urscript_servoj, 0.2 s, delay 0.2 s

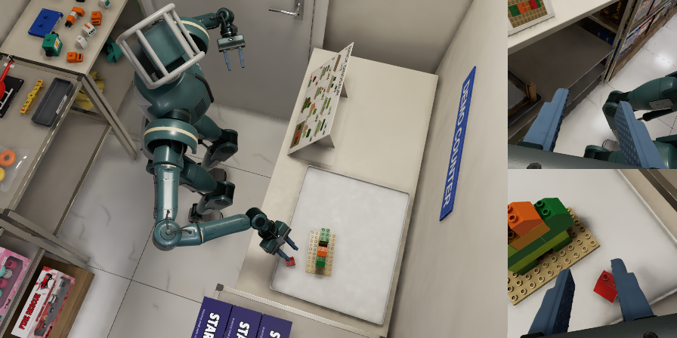R joints 34 88 -53 110 -143 54 75, 468 -520 104, 58 -37 -72, -53 -85 1, 37. L joints -44 31 45 137 -68 87 -69, 220 249 144, 23 -85 -47, -97 -26 0, 46. Torso joints 384. Base. Camera 437 -902 1741, -7 39 -92, 100 5 -5
servoj([0.5972, 1.5353, -0.9208, 1.9283, -2.4879, 0.9471, 1.3173]) # right
rq_move(170) # right
servoj([-0.7613, 0.5441, 0.7801, 2.3927, -1.1955, 1.5133, -1.1977]) # left
rq_move(148) # left
set_torso([0.384])
set_base([0.000, 0.000, 0.0000])

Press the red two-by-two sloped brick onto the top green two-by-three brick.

servoj([0.6287, 1.3721, -0.8938, 1.8639, -2.5622, 1.2617, 1.5143]) # right
set_base([0.000, 0.000, 0.0001])
